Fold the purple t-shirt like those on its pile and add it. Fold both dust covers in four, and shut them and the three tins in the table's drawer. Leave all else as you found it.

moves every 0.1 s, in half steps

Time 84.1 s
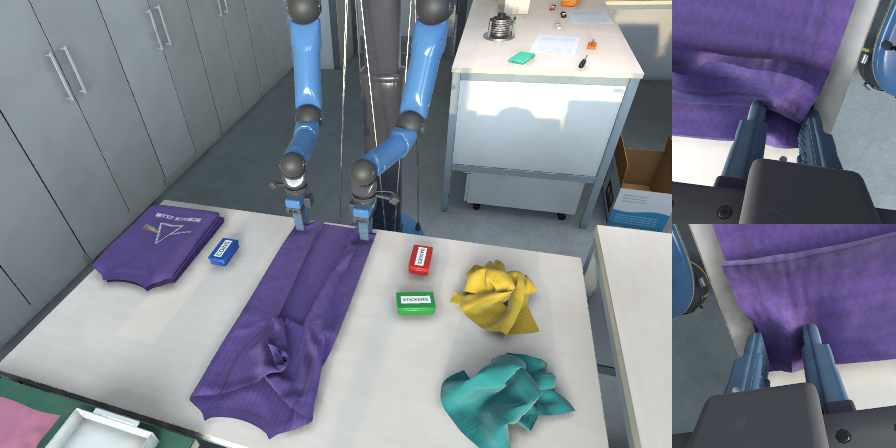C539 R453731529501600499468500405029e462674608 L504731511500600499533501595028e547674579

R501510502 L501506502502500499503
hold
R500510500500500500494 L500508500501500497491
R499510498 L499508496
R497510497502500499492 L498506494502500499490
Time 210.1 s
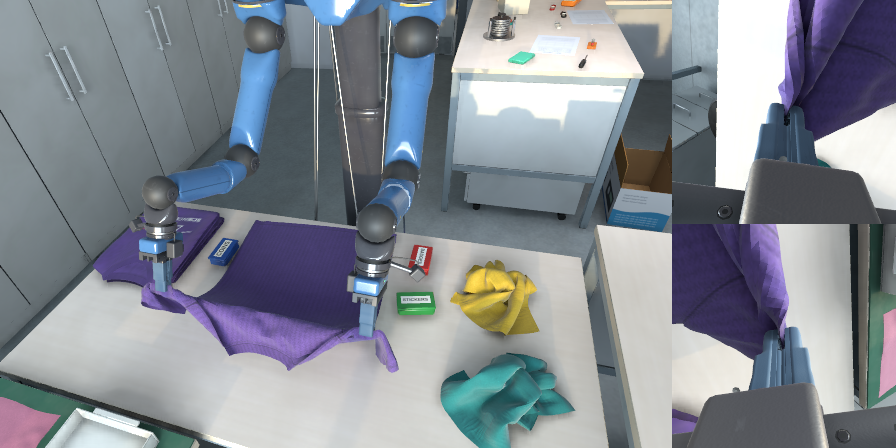C539 R380690426486590458471456415003e418662521 L498690386486590458529544585002e527662484

R499500498 L499500498
R497504492498500501500 L497504492498500501500
R494506483496500501500 L494506483496500501500
R492510477494500502500 L492510475494500502500
R492512471492500503500 L490512472492500503500
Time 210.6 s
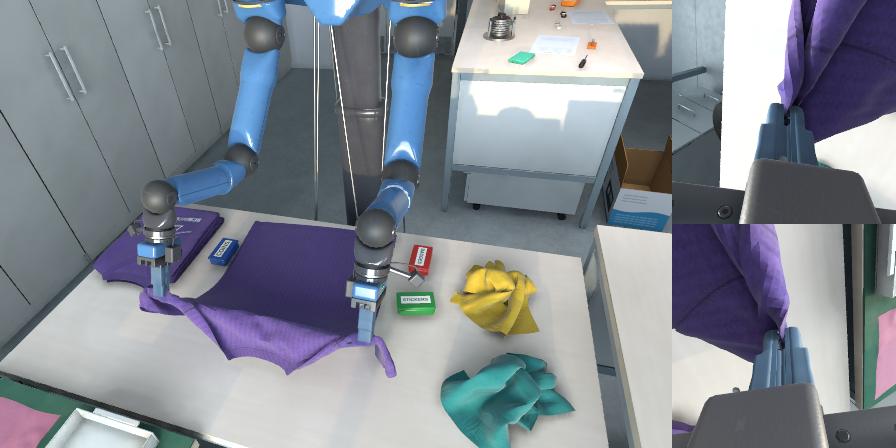C539 R379692423485589456471454416003e418661520 L497692383485589456529546584002e527661482

R491514467491500503500 L491514467491500503500
R488514466491500503500 L489514463491500503500
R488516464491500503500 L489516463491500503500
R487516462491500503500 L488518464491500503500
R488516464491500503500 L488516464491500503500
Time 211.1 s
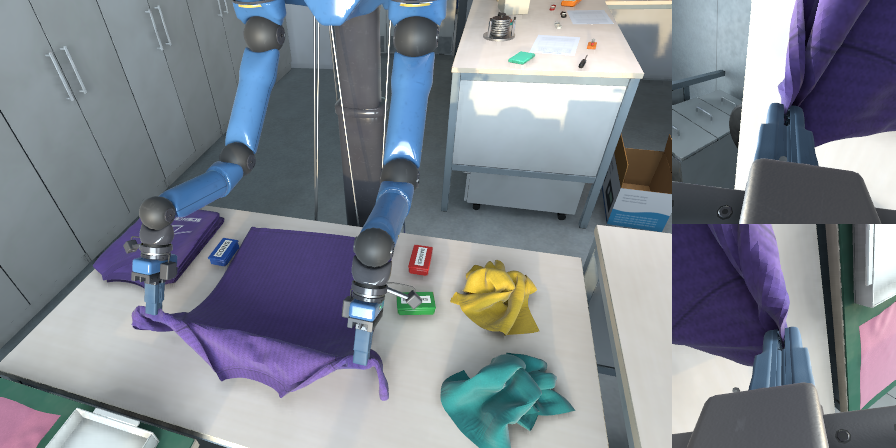C539 R376696413483584449473446420003e417657516 L494696373482584449527554580002e526658479

R488514466491500503500 L488514464491500503500
R489514468493500504500 L488512466491500503500
R490512472493500504500 L490512472492500501500
R492510475492500503500 L493510475494500500500
R493508481494500502500 L495508480494500502500
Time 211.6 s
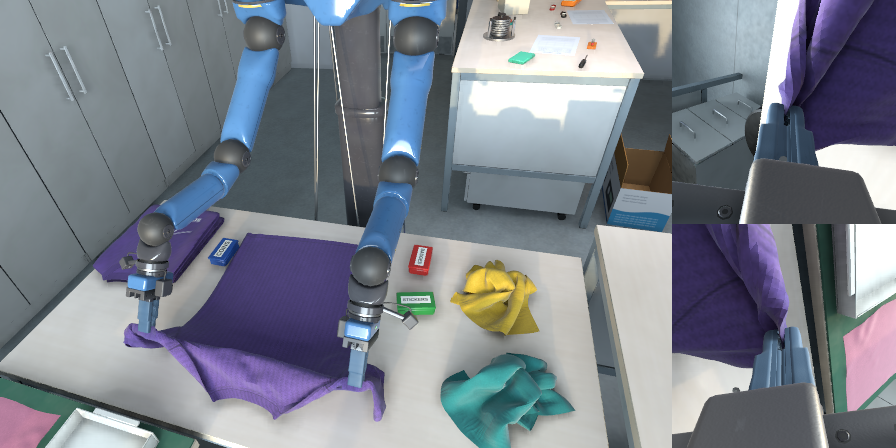C539 R373701404480580443474440424003e415652512 L491701364481580443526560576002e524653474

R497502491496500501500 L497502491
L499500498
hold
hold
hold
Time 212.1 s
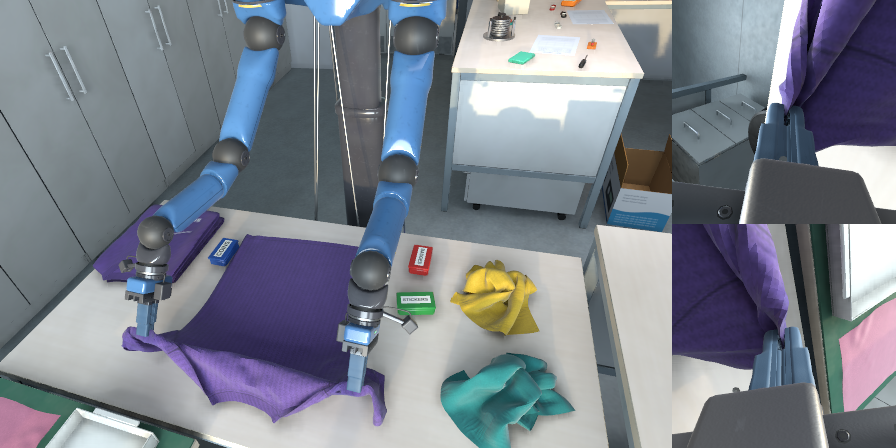C539 R373701403480579442475438425003e415651511 L490701362480579442526561575002e524652473

hold
R500500500
hold
hold
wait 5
R497494503498502501500 L502494499498500501500
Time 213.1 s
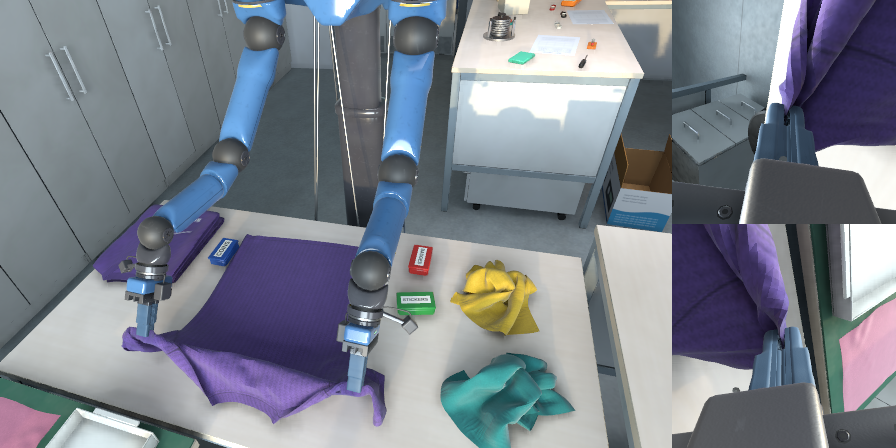C539 R373701403480579442475439425003e415651511 L490701362480579442526561575002e524652473

R493488504496502501500 L505488496496500501500
R492482507494500502500 L507482496494502502500
R493480509492500503500 L509480495492502503500
R491478510492500503500 L510478492492500503500
R490476508492500503500 L509476490492500503500
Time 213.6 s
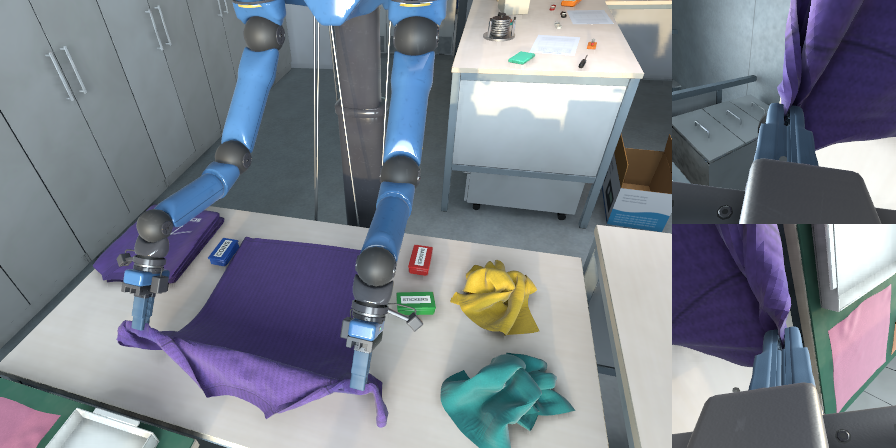C539 R370697405478575438475434429003e415655514 L492697361478576438525565571002e526653474

R490476508492500503500 L507476491492500503500
R488476508492500503500 L508476493492500503500
R488478508492500503500 L508476493492500503500
R490480508494500502500 L509480495492500503500
R492482507494500502500 L509482495494500500500
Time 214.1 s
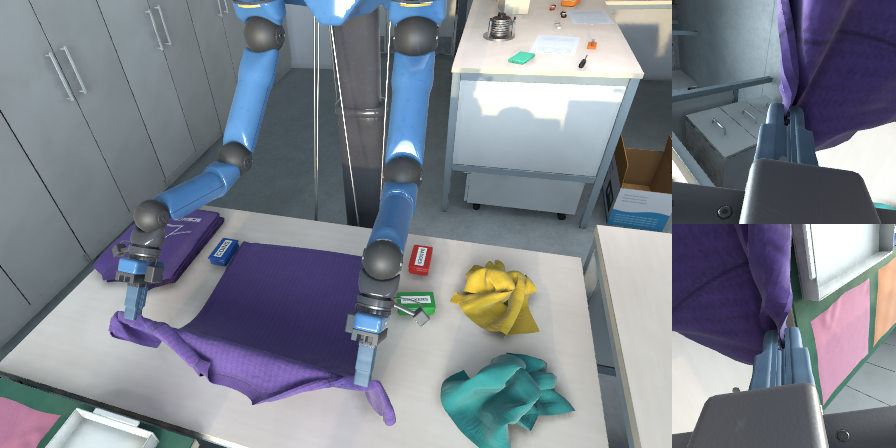C539 R367691407477571433477429433003e415658518 L494691359476571433523571567002e527655475

R494486506 L507484496496500499500
R497492503 L505490496
R498496501498500501500 L502498499498500501500
hold
hold
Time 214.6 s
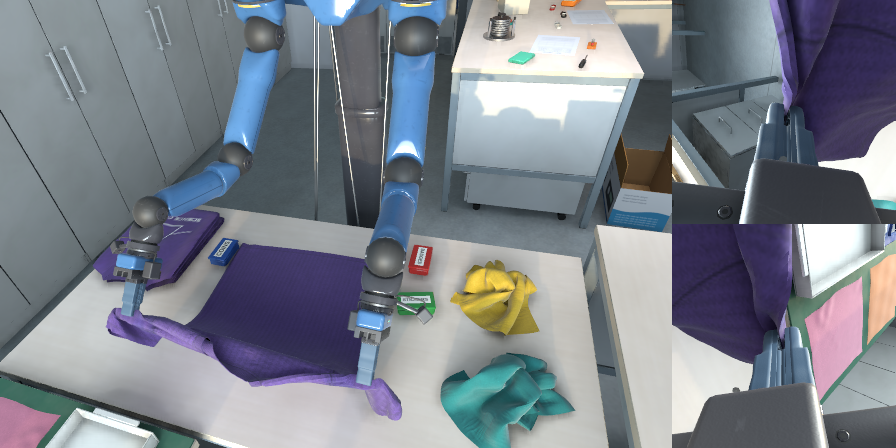C539 R367689407477569432477428435003e415659519 L495689358476569432523572565002e528655476

L500498500
hold
hold
hold
hold
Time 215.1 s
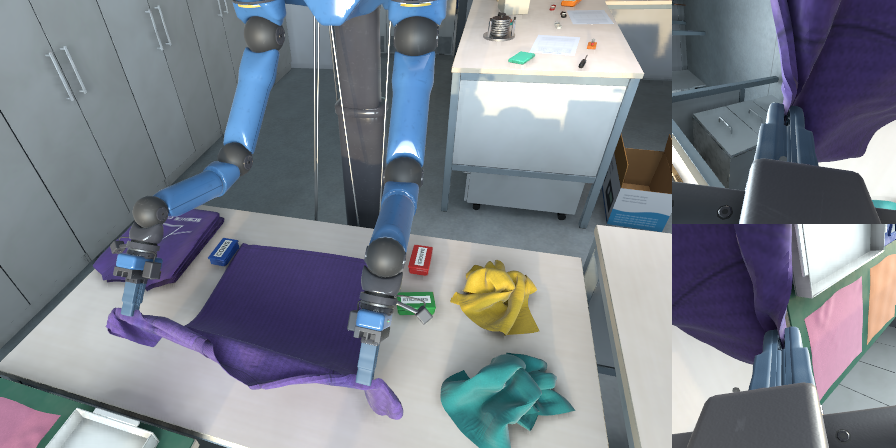C539 R367689407477569432477428435003e415659519 L495689358476569432523572565002e528655476

hold
hold
hold
hold
hold
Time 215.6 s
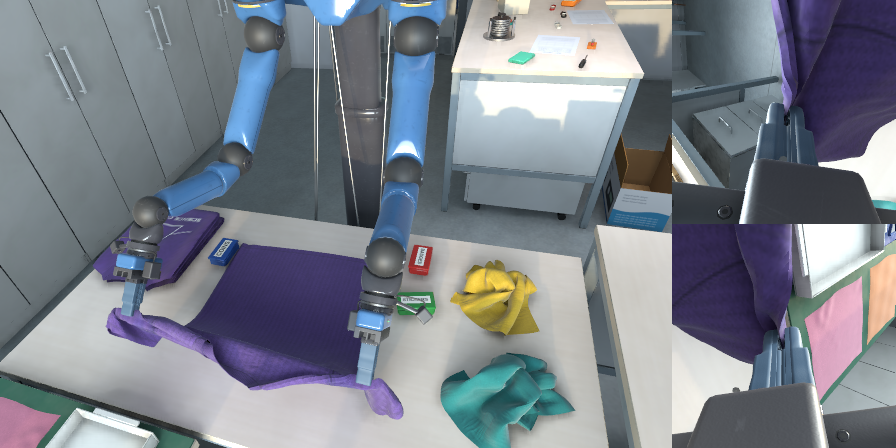C539 R367689407477569432477428435003e415659519 L495689358476569432523572565002e528655476

hold
hold
R498506501 L502506499500498500500
R499514503502500499500 L503514501502498499500
R501518502 L501518502
R501520502503500501500 L501520502502500499500
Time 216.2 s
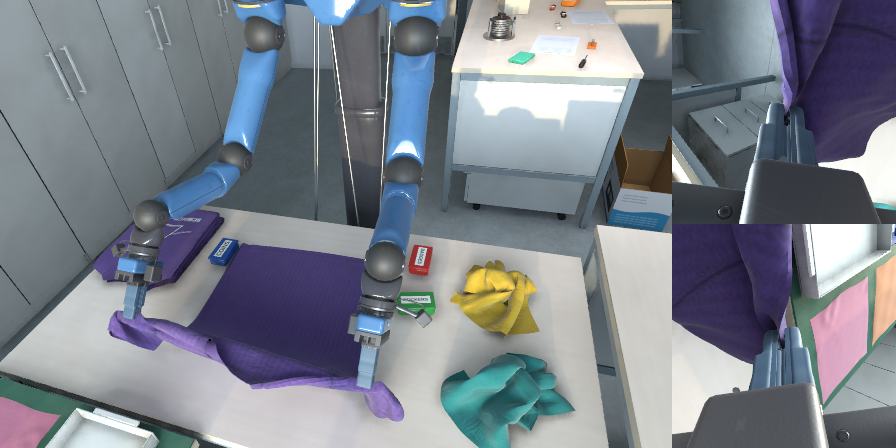C539 R367692407477570433477429434003e414659519 L495692358477570433523571566002e528655475

R501524504503500501500 L501524504504500499500
R501524504504502499500 L503524503
R501528504504502499500 L503526503502500499500
R499528504502500499500 L502530506504500499500
R500532506504500499500 L502530506503498497500
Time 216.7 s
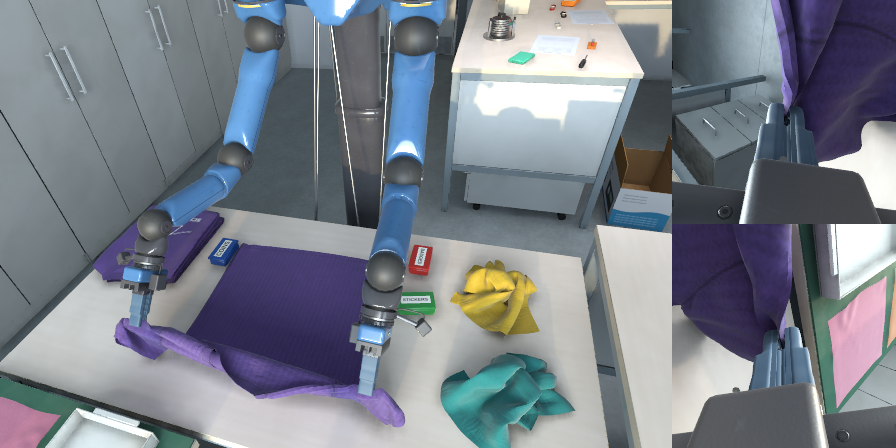C539 R367700408478573435476431431003e415659519 L496700359477573435524569569002e528654475

R502532506504500501500 L503532508503498497500
R502532506504500501500 L503534509506500498500
R503534509506500498500 L505532509506500498500
R503532509506500498500 L505532509506500498500
R502534512506500498500 L505536513506500498500
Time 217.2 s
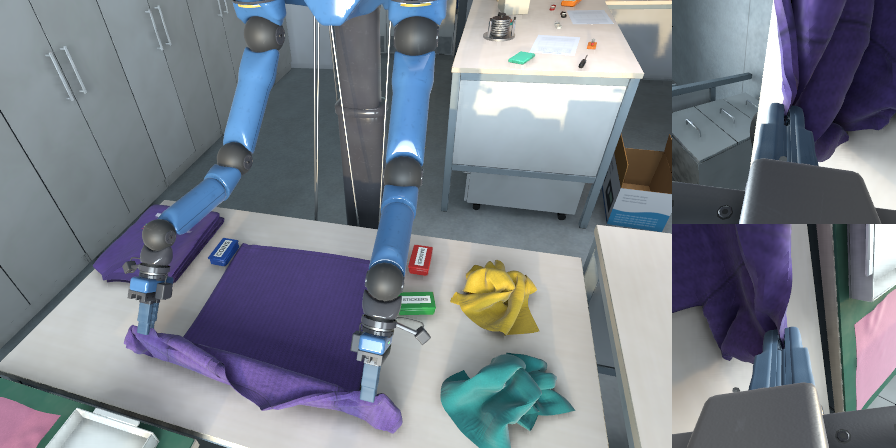C539 R368710410479576439475435428003e414658518 L496710361479576439525565572002e527654474

R503536514506500498500 L505536515506500498500
R505534513508500497500 L505534515506500498500
R505532513508500497500 L507532514508500497500
R505528513506500498500 L507530514508500497500
R505526515506500498500 L505526515506498498500
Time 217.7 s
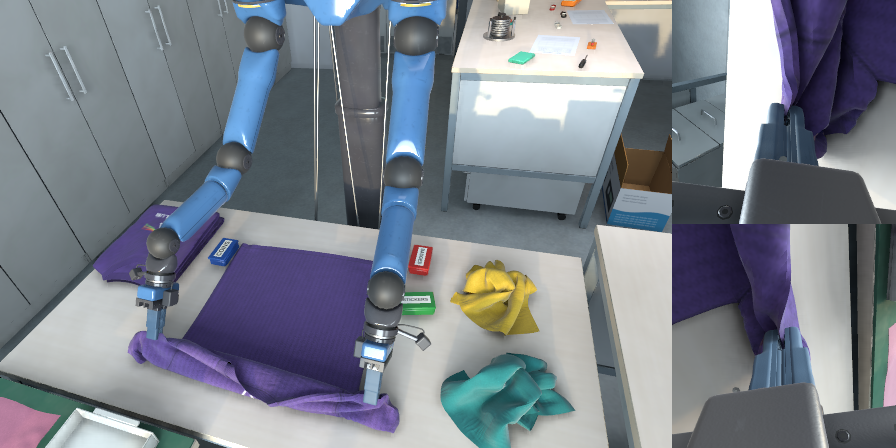C539 R369719414481580444474440424003e414658518 L498719365480580444526559576002e527654474

R503524516 L505524515503498497500
R503520514504500501500 L505520513503500497500
R504518511504500501500 L505516513504500499500
R504514511504500499500 L504514511504500499500
R504514511504500499500 L504514511504500499500
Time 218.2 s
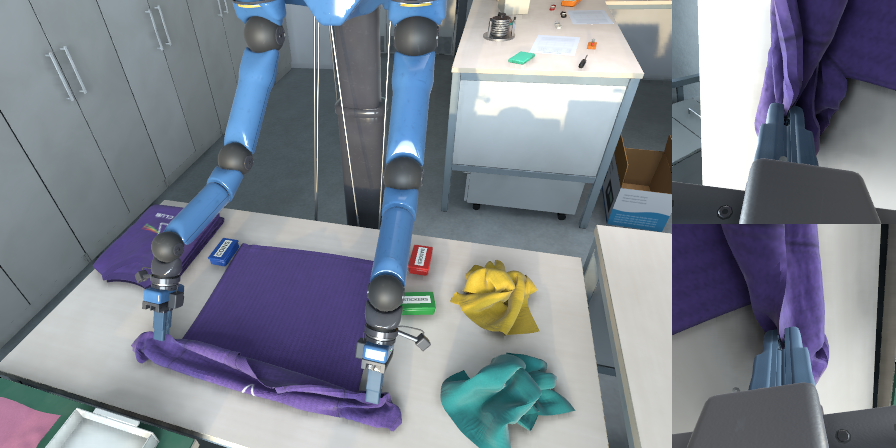C539 R370724417481583447473444422003e415659519 L499724369482583446526556578002e528655475

R503512509 L504512511
R503510509502500499500 L503510509502500499500
R501506510504500499500 L505508509502500499500
R501506510 L504506507502500499500
L501504504502500499500
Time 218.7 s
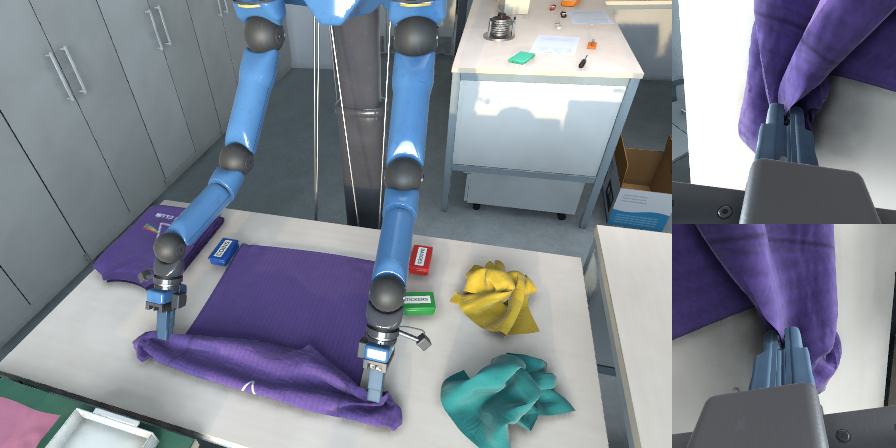C539 R371727420482584448473445421003e415660520 L500727371482584448527555579002e528656477

hold
hold
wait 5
R500500500500502500510 L501500502500500500510
R501498502500502500506 L501498502500500500507
hold
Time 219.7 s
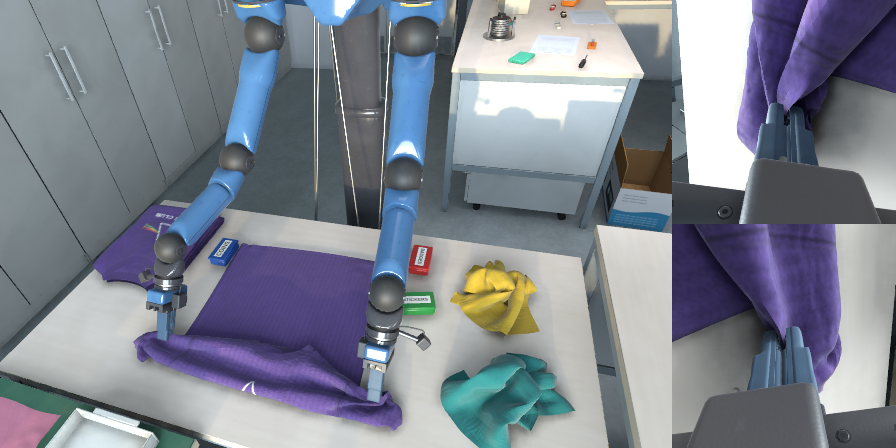C539 R371727420482584448472445421012e415661521 L500727371482584448527555579002e528656477

R501498502500500500504 L501496502500500500513
R501496502 L501496504
R501496504502500499514 L502496506500500500514
R502496506 L502496506
R504492505500500500518 L502494506502502499514
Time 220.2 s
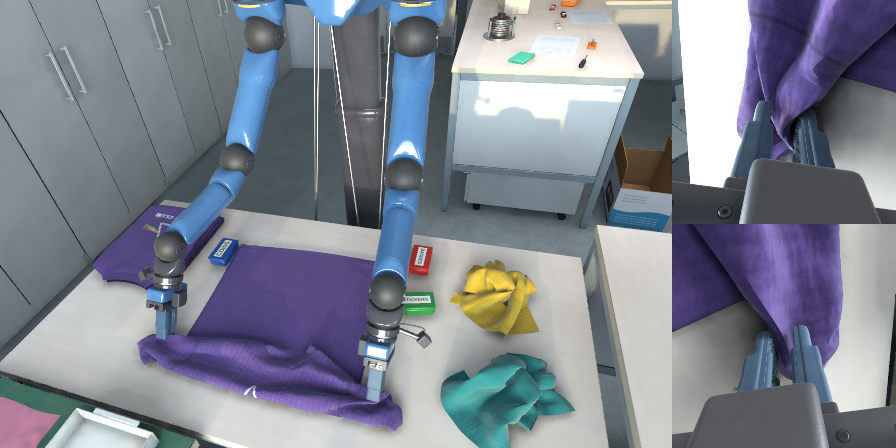C539 R371726421482584449472446420022e416661521 L500726372482584448527555579023e528658478

R504492507 L503492508
R503492508 L503490508500500500500
R503488509 L505488509
R504482511500500500505 L505484509500500500505
R505480513 L505482513
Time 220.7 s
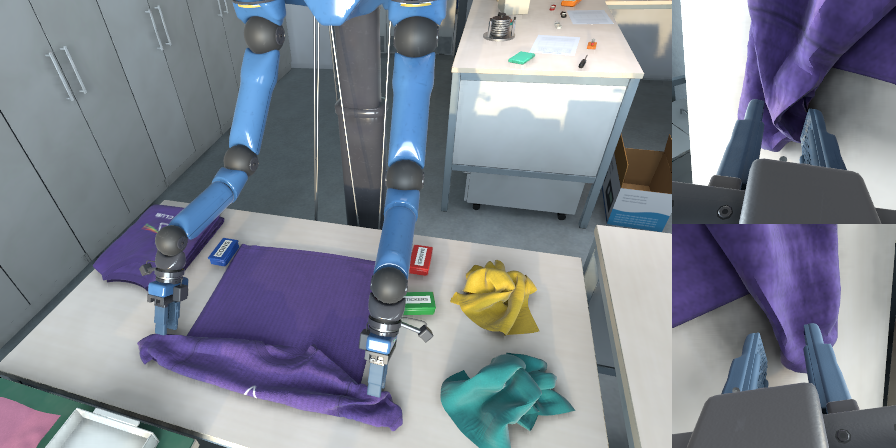C539 R372723423482584449472446421032e417664524 L501723374482584449527554580032e530661481

R506480517500500500504 L504478518500500500504
R510476524506500498500 L502476529506500498500
R517474530511500496504 L499472539511500496504
R526468540513500495500 L497470554513500495500
R534466550515500495505 L497466571515500495504
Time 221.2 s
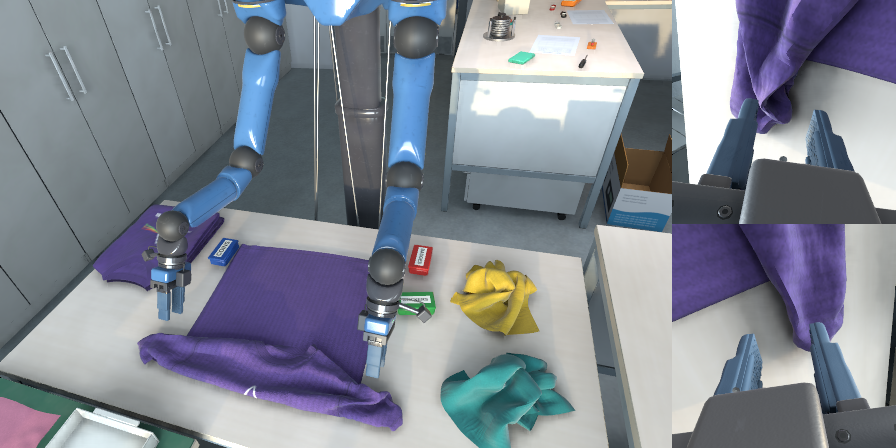C539 R376716430484588455471452417040e420668529 L501716384484588455529548583040e530666488

R543466557515500495500 L495466584515500495500
R547466562514500493504 L493466591515500495505
R548472566516500492500 L495472595517500494500
R547480564517500494504 L496480592517500494503
R544490561515500495500 L496492588515500495500
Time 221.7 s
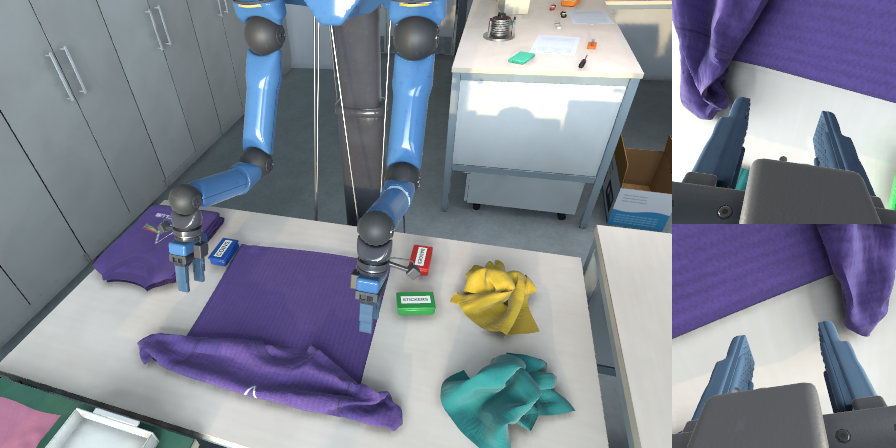C539 R387708446488594467469465412053e425674537 L500708406489594467530535588052e530674501

R539498558513500495503 L498498581513500495504
R537502559513500495500 L500502578513500495500
R537504557511500496503 L501504576513500495503
R534504556511498496500 L502504573511500496500
R534506556511498496503 L504506573511500496503
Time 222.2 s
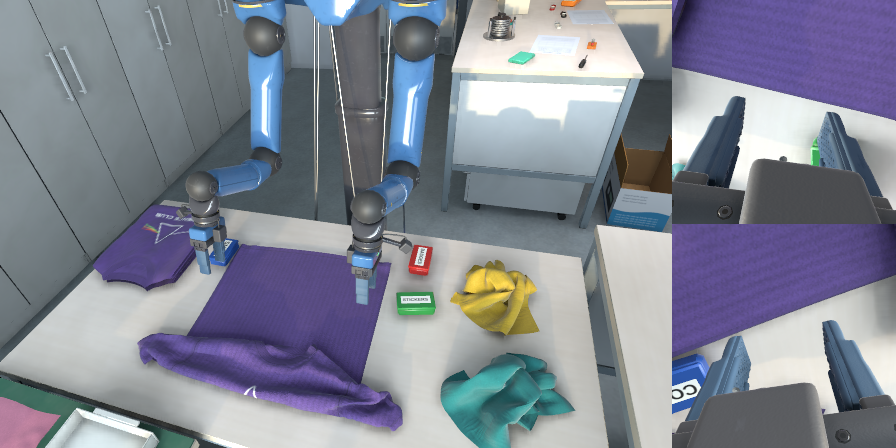C539 R398708462492597478468476408059e430678546 L500708428493597478532523592059e532678512

R532508555511500496500 L505508570511500496500
R531510553509500497500 L506510566509500497500
R528510550509500497500 L507512563510500499500
R528512550509500497505 L508512561510500499505
R527514548508500497500 L509514556508500497500
